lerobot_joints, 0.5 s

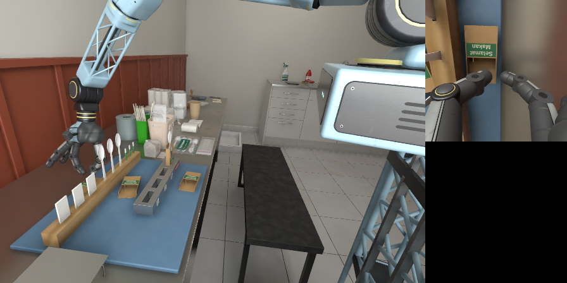R joints 3 76 2 65 13 44 -26, 862 28 60, -7 20 -98, 97 23 -2, 12, tips 0 -19 176, 30 125 157, 0 17 178, -30 125 157. Torso joints 720. Base. Camera 200 513 482, 34 -86 -37, -92 -39 7
{"j1.pos": 2.9, "j2.pos": 75.8, "j3.pos": 1.9, "j4.pos": 64.8, "j5.pos": 13.5, "j6.pos": 44.5, "j7.pos": -25.6, "grip.pos": 8, "thumb_x.pos": 0.0, "thumb_y.pos": -18.7, "thumb_z.pos": 175.5, "index_x.pos": 30.3, "index_y.pos": 124.5, "index_z.pos": 156.8, "middle_x.pos": 0.0, "middle_y.pos": 16.6, "middle_z.pos": 177.7, "ring_x.pos": -30.3, "ring_y.pos": 124.5, "ring_z.pos": 156.8, "t1.pos": 719.7, "forward.pos": 0.0, "left.pos": 0.0, "turn_left.pos": 0.0}

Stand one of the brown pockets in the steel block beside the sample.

{"j1.pos": 2.9, "j2.pos": 78.5, "j3.pos": 1.9, "j4.pos": 62.5, "j5.pos": 13.5, "j6.pos": 44.5, "j7.pos": -25.4, "grip.pos": 8, "thumb_x.pos": 0.0, "thumb_y.pos": -18.9, "thumb_z.pos": 175.4, "index_x.pos": 30.3, "index_y.pos": 124.7, "index_z.pos": 157.2, "middle_x.pos": 0.0, "middle_y.pos": 16.9, "middle_z.pos": 177.8, "ring_x.pos": -30.3, "ring_y.pos": 124.7, "ring_z.pos": 157.1, "t1.pos": 719.7, "forward.pos": 0.2, "left.pos": 0.0, "turn_left.pos": 0.0}
